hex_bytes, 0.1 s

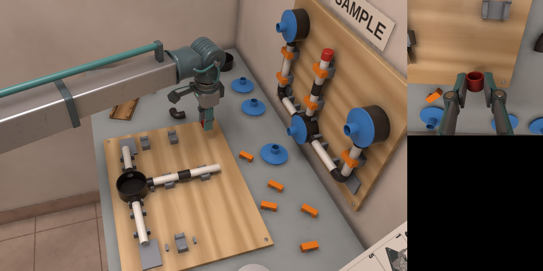R 15 724 753, 0 100 1, -38 -1 93, 24. Base. Camera 1662, 1 72 69, 100 -1 0

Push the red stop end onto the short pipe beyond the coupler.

7EE6BF81480380583FDD4800800800
